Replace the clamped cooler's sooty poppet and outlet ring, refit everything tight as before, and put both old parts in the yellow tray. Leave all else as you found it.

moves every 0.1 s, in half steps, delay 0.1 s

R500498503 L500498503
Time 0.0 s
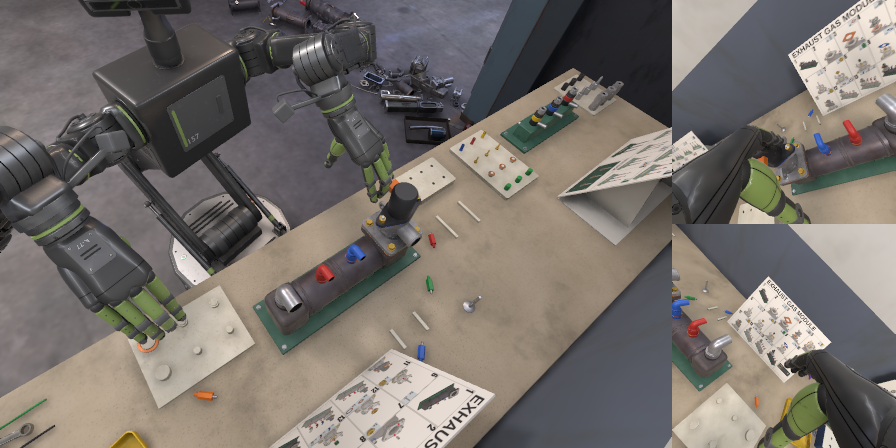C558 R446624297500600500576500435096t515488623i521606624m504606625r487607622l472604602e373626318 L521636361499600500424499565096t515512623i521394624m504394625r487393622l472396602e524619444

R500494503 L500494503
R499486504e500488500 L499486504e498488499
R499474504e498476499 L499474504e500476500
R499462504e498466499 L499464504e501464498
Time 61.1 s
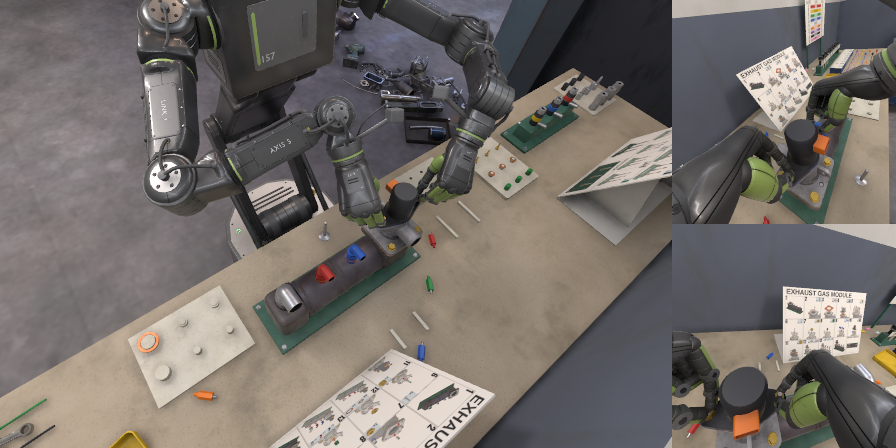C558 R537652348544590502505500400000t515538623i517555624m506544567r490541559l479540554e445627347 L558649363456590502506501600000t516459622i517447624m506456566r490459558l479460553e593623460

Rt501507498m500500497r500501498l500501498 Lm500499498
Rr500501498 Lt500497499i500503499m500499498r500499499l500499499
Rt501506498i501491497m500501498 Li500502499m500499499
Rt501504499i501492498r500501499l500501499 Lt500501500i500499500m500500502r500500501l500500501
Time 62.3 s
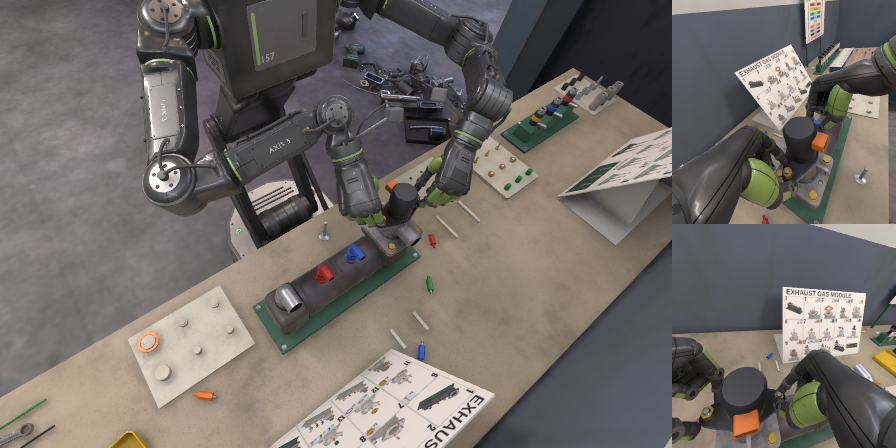C558 R536651348544590502505500400000t515537623i516556625m506544566r490542558l478541553e445627347 L558651364456590502505500600012t515472625i515434626m507457574r490460566l479461560e593624460

Ri500498499
Rt500499500m500499503r500499502l501500502 Li500501500
Ri500498500r500499502l500500502
Rm500500502
Rr499500502l500499502 Li500501499
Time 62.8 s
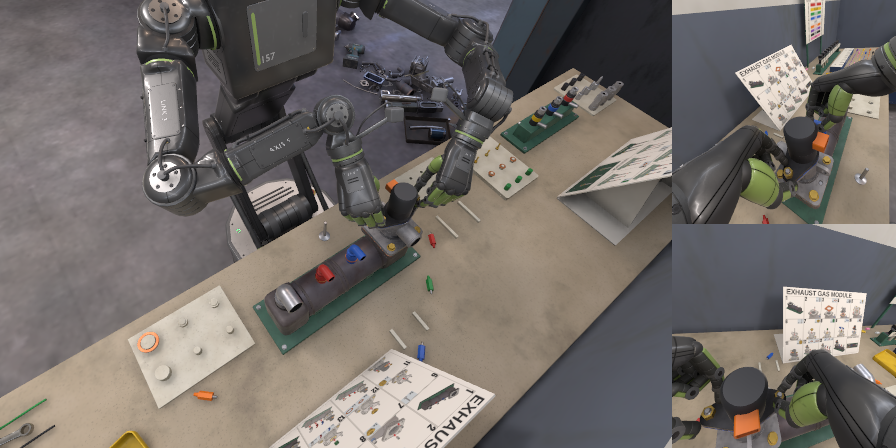C558 R537651348544590502505500400000t515536624i516557625m507544570r491540562l479540556e445627347 L558651364456590502505500600012t515472625i515434626m507457574r490460566l479461560e593624460

L497502503500504500500
R499500504 L496500502500518500500
Rm500500501 L497498500503530500500t500493499i500505500
L496498499503522500500i500504500
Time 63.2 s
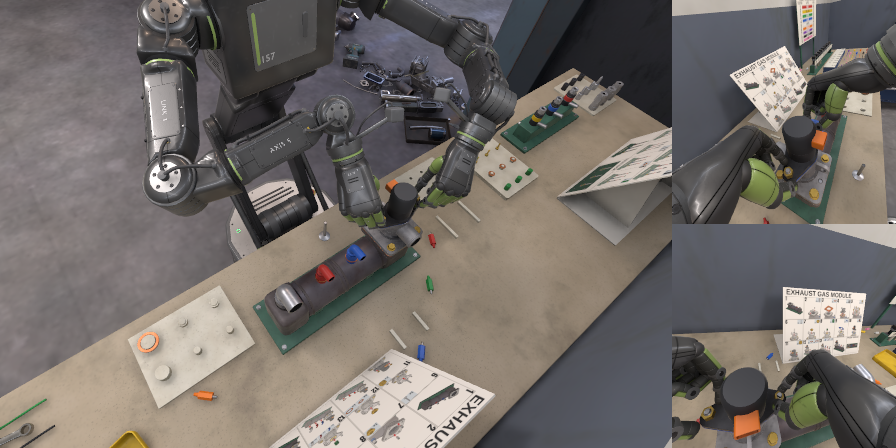C558 R537651349544590502505500400002t515534624i516558626m507544571r490541564l479539558e445627347 L558651364457590507517500599010t515471625i515435625m507457574r490460566l479461560e592624457

Rt500501500 L497500500500508500500i500504500
Rt500501500 L497500503t500497500i501504500
Ri500498499 Lt500498499i500502499
R500500503m500499501r500500501 Lt501494498i501506498m500500497r500500497l500499498
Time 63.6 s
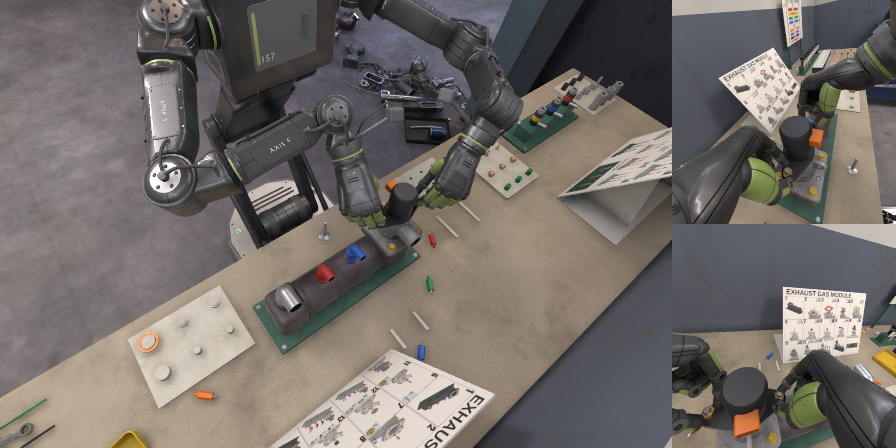C558 R537651349544590502505500400001t515535624i516557626m507544572r490541564l479539558e445627347 L558651364457590509521500598002t515465624i516440625m506457574r490460566l479461560e592624456

R500500500500496500500 L499498502500496500500l501500497
R501500498500472500500t500501500i500499500 L499498504500472500500t500498500i500503500m500500497r500500497l501500497
R500498497500446500500t500503499i501496499m500500499r500500499 L499498507500444500500m500500497r500500497l500500498
R500498497500432500500i501497499m500500497r500500498l500501499 L498498509500432500500m500500497r500499498l500499498
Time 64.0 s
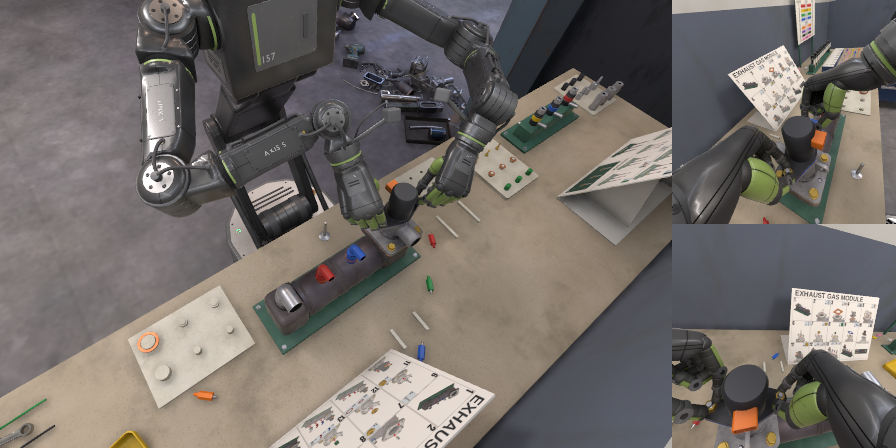C558 R537651349543590509520500402000t516535624i516557625m507543573r490541564l479539558e443627346 L558651364456590503506500600000t516463623i516443624m507456571r490460563l479461557e593624458

R501500496501434498500i501498499r500500497l500501498 L497498507500436500500t500498500
R501500498501460498500t499500500i500497499 L497498503500460500500
Rt500502500i500495499 L500498503500486500500t500497499i500503499m500500499
Rt500505499i500495498m500500498r500501498l501500499 Lr499500499
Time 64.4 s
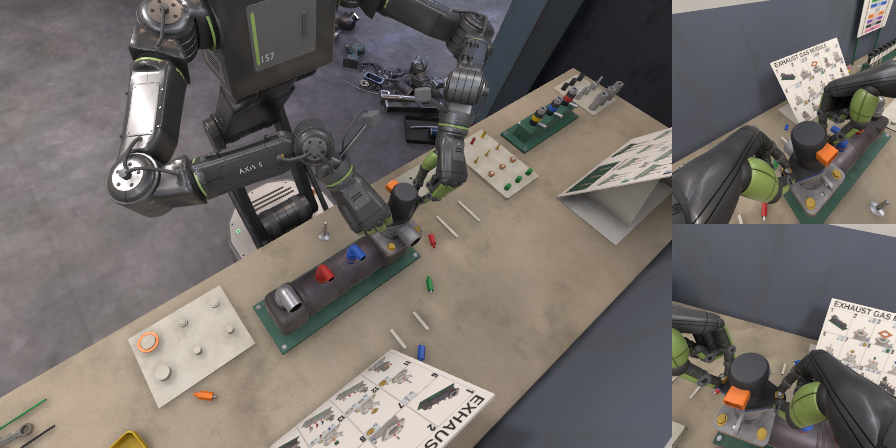C558 R537651348537590524554501416000t515536624i516557625m507543570r490540562l478540556e432626345 L557651364458590487469500595000t515463624i516442625m507456569r491459561l479460555e595623465

Ri501495498m500500497r500501498l501501498
Rt500502499i501495499r500501498 L497500500t500499500
Rt500501500i500498500l500500499
R497500503500498500500i500496499 L496502502500500500500
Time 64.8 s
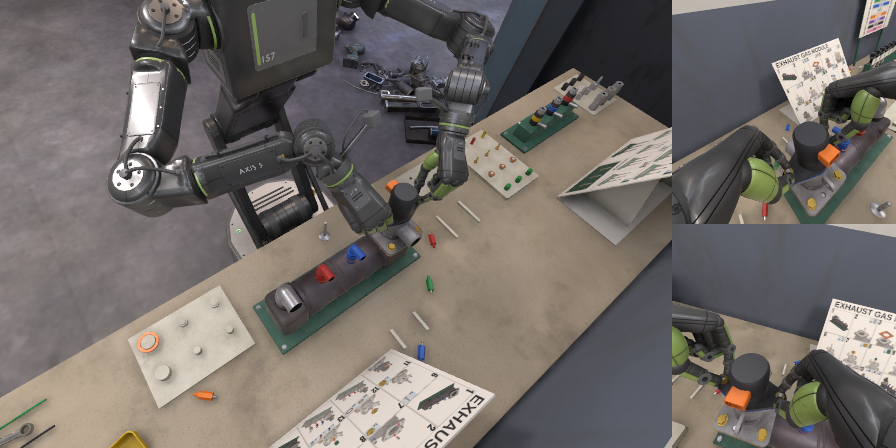C558 R537651348537590524554500416000t515537623i516556625m507543567r490542559l479541554e432626345 L558651364458590487469500595000t515462623i516443624m507456568r490459560l479460555e595623465

Rt501500500i500497499m500500501r500500501l500499501
Ri500497499m499500502r500499502 Li500501500
Rt500499500i500498499r500499503l500500502
Rm500500502l500500502
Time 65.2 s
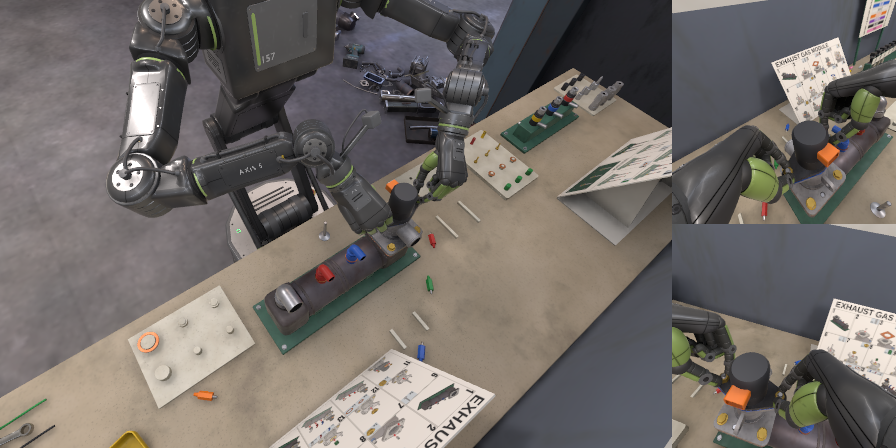C558 R537651348536590524554500416000t516537624i516556625m506543569r490541561l479540555e432626345 L558651364458590487469500595000t515462624i516443625m507456568r490459560l479460555e595623465

R499498502500498500500i500499500m500500502r500500502 L499498502500496500500i500502500e501494498
R502498501500480500500t500499500m500500502l500499501 L497500503500470500500
R503500500500460500500i500498500r500500501 L495502506500442500500t500497499
R501498498500450497500m500500501l501500501e490488497 L494502508500430500500i500503499
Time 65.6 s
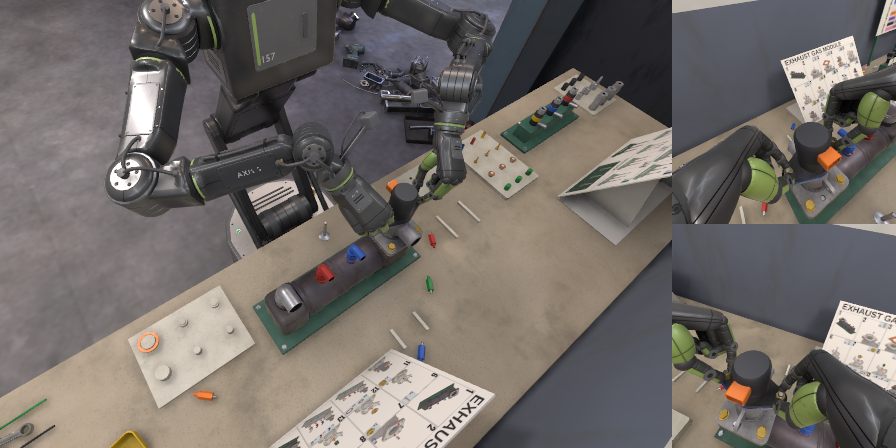C558 R537652348533590528563501422000t515535624i516557626m506543571r490541563l478539557e431625345 L558651364461590481455499589000t515463624i516443625m507456568r490459560l479460555e595623465

R501498498500448497500r500500501 L493502505500426500500
R501500498500450500500 L493500505498426499500t500498500i500502499r500500501
R503500500500454500500 L492500504498432499500t500499500i500501499m500500501
R502498501501470498500t500499500i500501499m500500501l500500501 L495500503500456500500t500501500i500499500l500500501e481504456
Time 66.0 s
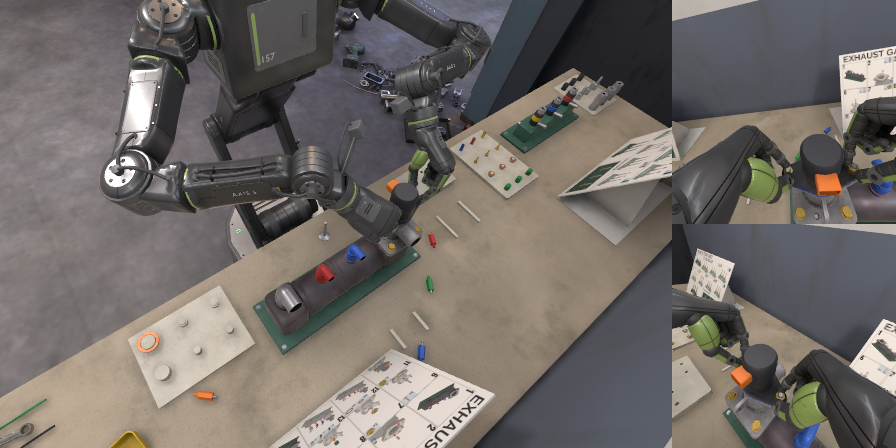C558 R537651348521590538587500451001t515534624i516556626m507543572r490541564l479540558e431623345 L557651365477590463415500553000t515462624i516443625m507456568r490459561l479460555e592626458

Rt500497501i500505500m500500502r500500501 Lt500502500i499498500
Rt500495501i499508500r500500502l500499502 Lt500506500i499494500m500501501r500500501l500500502
Rt500496500 Lt500507500m499501503r500500503l500501502
Ri499506500m500500501 L499498502500500500500t500507500m499500504r500501504l500501503
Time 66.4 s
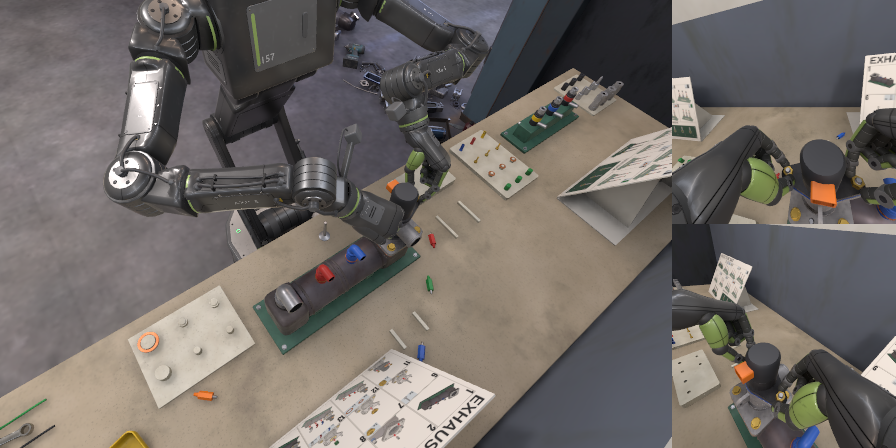C558 R537651348518590540591500459008t515530625i516562625m507544574r490541566l479539560e432624345 L557651365482590460409500541006t515468624i515437625m507457571r490459562l478460557e590626453

Lm500500502r500500502l500500502
Ri499504500 Lm500500502r500500502
R499500502500506500500 L499498502500506500500t501500501l501500501
R496500502499534502500e489506501 L503498500500534500500
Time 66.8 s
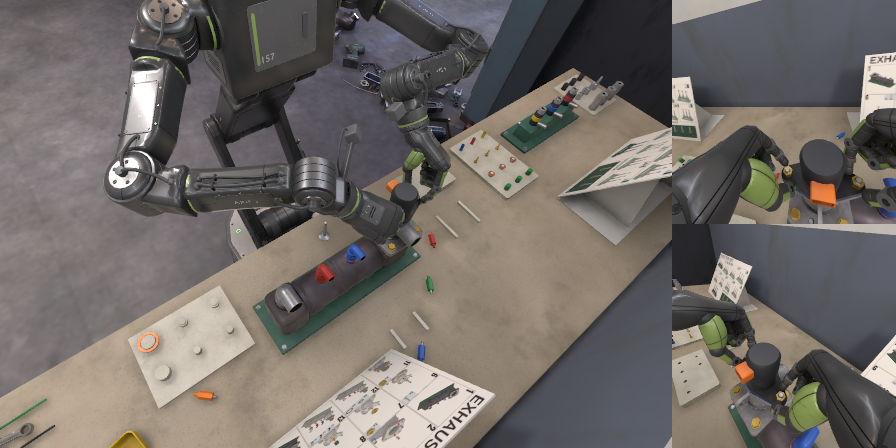C558 R537651348519590540590500457010t515529624i515566625m507544574r490541566l479539560e432624345 L557651365481590460410500543010t515471624i515435625m506457574r490460565l478461559e590626453

R493502505497564503500 L506500499503564500500
R494500511499580502500 L506500499503580500500
R495496509500586500500i500499500 L506498499500586500500e521478548
R497496507500584500500i500498500 L505498497499586502500
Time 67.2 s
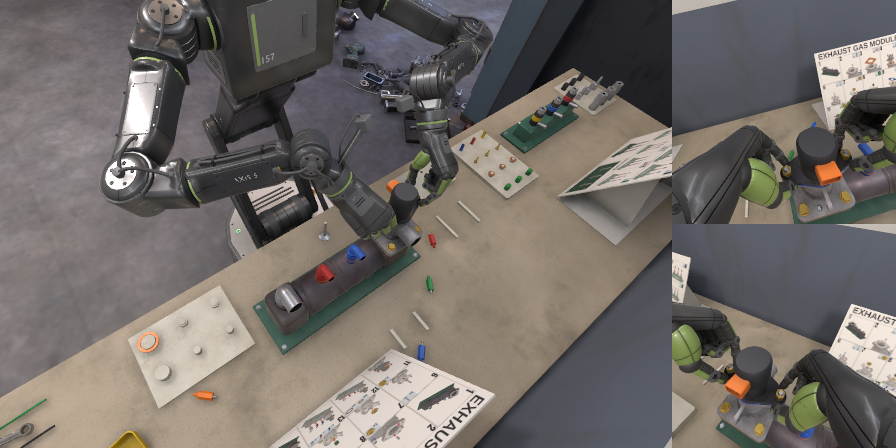C558 R537652349534590527561501421011t515529624i515567625m507544574r490541566l479539560e430625345 L557652365466591475439499579010t515471625i515435625m506457574r490460566l479461560e594624462

R498496506498580499500 L503498493499582502500e506478505
R498498506498570499500t500504500i501495500 L501498493499568502500t500494500i500499500e499488486
R498498506500540500500 L497496497497538500500
R497498503i500495500 Lt499499500i500501500
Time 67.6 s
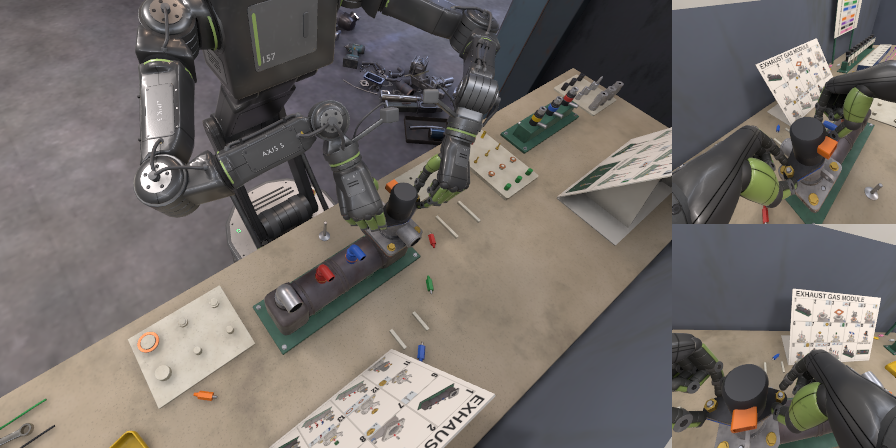C558 R537651349544589505512500401008t514530624i515563625m507544574r490541566l479539560e442627346 L558651364456590495488499599009t515468625i515433625m506457574r490460566l479461560e596620464

Rt501504500i500496500 Lt500497499i501507499m500500499r500500499l500500499
Rt501503499i500497499m500500499r500500499l500500499 Lt500495498i502510498m500500497r500500497l500500497
Rt501506498i501494498m500500497r500500497l501500497 L494498501
Rt501506498 Lm500500497r500500497l501500497
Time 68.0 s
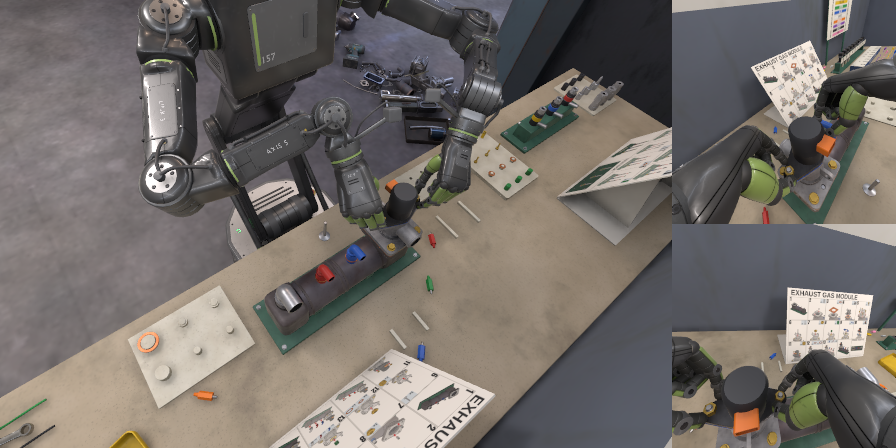C558 R537651349544590504510500400005t515532624i516560625m507544573r490541565l479539559e444627347 L558651364456590496490500599006t516466624i515433626m506457572r490460563l479461557e595620463

Rt501508498i501493498m500500497r500500497l501501497 Lm500500497r500500497l501500498
R499500502500490500500t501506499m500500497r500500497l501500497 L493498505500492500500m500500497l500500498
R498500499500462500500m500500497 L492498507500464500500m500500497r500500497l500500498e498518509
R500502497500434500500m500500497r500500497l500500498 L491498508500436500500e492540509
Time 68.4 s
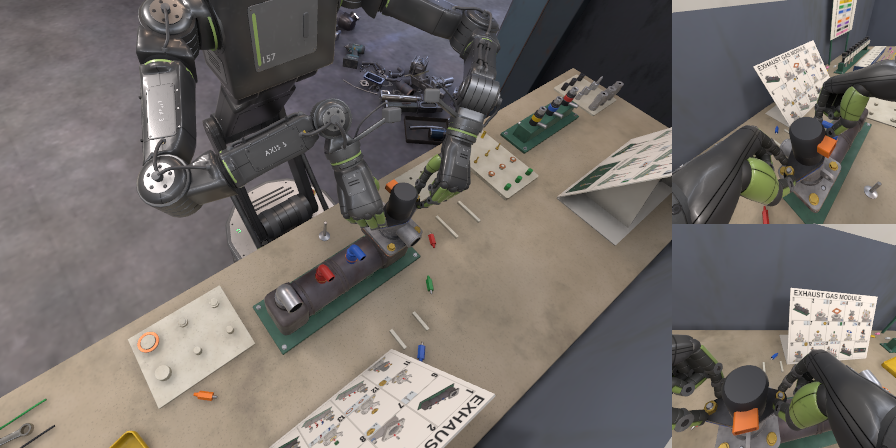C558 R537651349543590507516500401002t515535624i516559625m507544570r490540562l479539555e443627346 L558651364457590493484500599005t515466624i515434625m506457569r490460561l479461555e596620464

R501502496500420500500 L491498508500420500500t501496499m500500497r500499498l500499498e488538496
R503502497500414500500t499505499m500500497r500501498l500501499 L492500507500414500500t501496499i500504499
R504502498501414498500e474480494 L493498505500414500500m500499498r500499499
R504500498501418498500 L493496505497418500500r500499499l500499499
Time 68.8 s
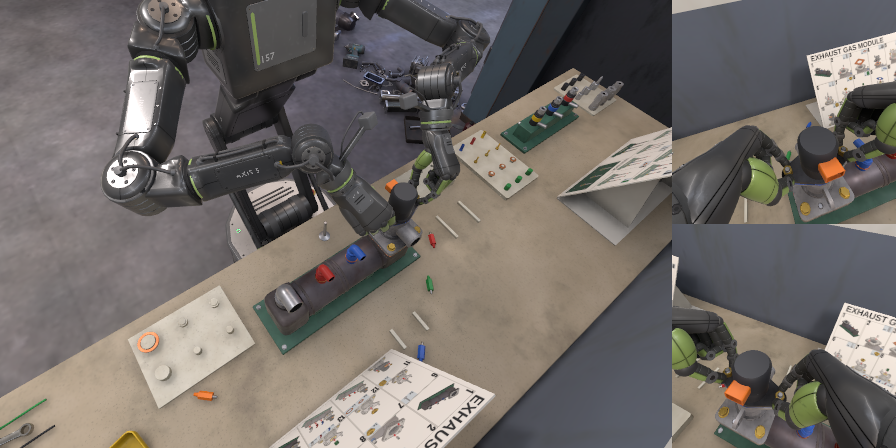C558 R537651348531590530569501428002t516535624i516559625m507544567r490541559l479540554e431624345 L557652365468590471432499573002t514464623i516439624m507456565r490459558l479460553e594627463

R504500498501434498500t500503499i501497499l500500499 L493496505496432499500t501498499i500503499e475498439
R504500501501464498500t500501500i500499500m500500501l500499500 L496496502498462499500t501499500i500501500m500501501r500500501l500500501
Rt500498500i500502500 Lt501502500i500499500r500501501l500501501
R499498504t500497500i499504500l500500501 L500498503498496499500
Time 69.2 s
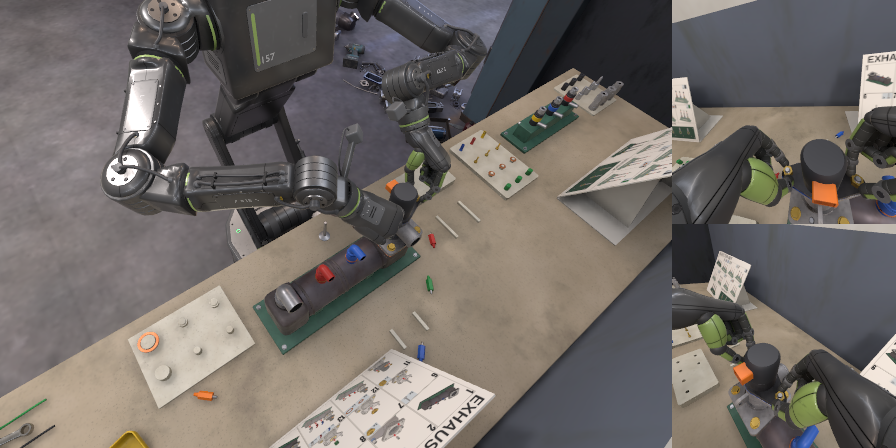C558 R537652348518590540591501459003t516533624i516559625m507544567r490541559l479539553e432622344 L557651365481590461409499542003t513465623i515438625m507457565r490459559l478460553e589627453

Ri499504500
Lt501500500
Li501501500
Ri500502501 Li500501500
R499500502500512500500i500503501 L500498500500512500500
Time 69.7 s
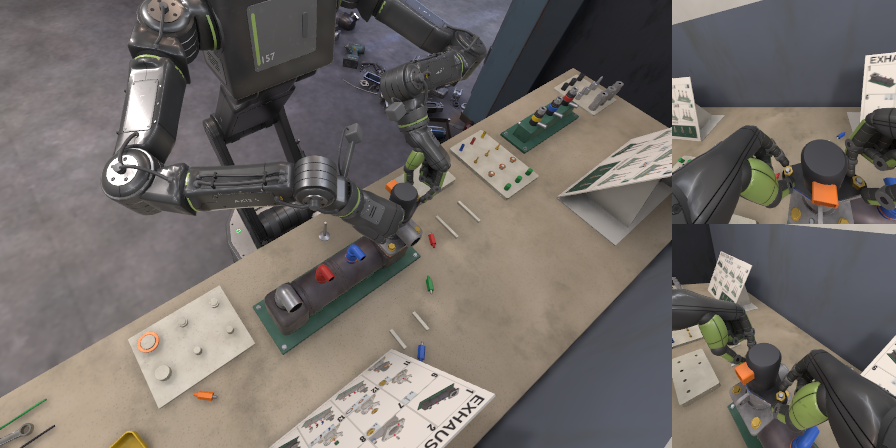C558 R537651348518590540591501459007t516531624i515561625m507544567r490541559l478540554e432622344 L557651365482590460409500541004t514466623i516438625m507457566r490459559l478460553e589628453

R495500503500542500500e489526507 L501498498502544501500t501499500i500501500
R492502507499570502500i499503500 L506500499503570500500
R492502507499584502500e508524506 L507500498500582500500
R495500506500588500500 L505500497500586500500
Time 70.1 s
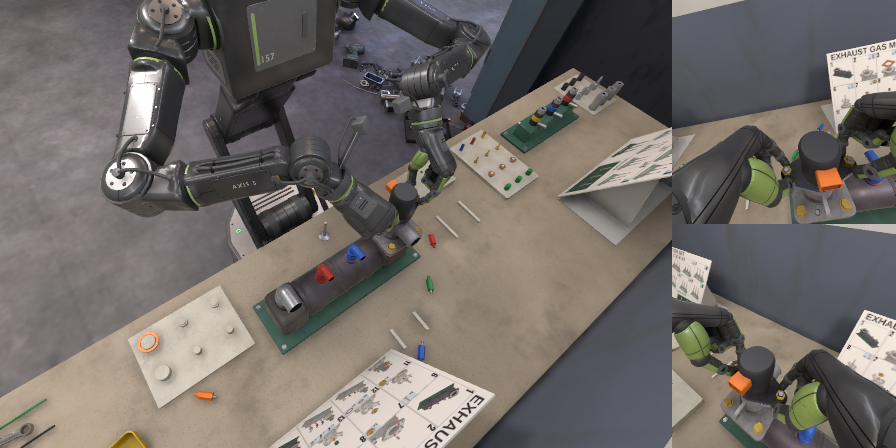C558 R537652348530590531570501429008t516531624i515564625m507544567r490541559l478540554e430625345 L557652365469590471430499572004t515466623i516438625m507457566r490459559l478460553e593626460

R497498507500584500500 L504498495500584500500e512474517
R498496506497580500500i500499500 L502500494499580502500
R496496505497562500500t499504500i500496500m499500507r500499507l500500506 L501500496499560502500i500501500m500500508r500500507l501501506
R497496503500530500500t500505500 L496500499499530502500t501495499i500505499m500500506r500500505l501501504
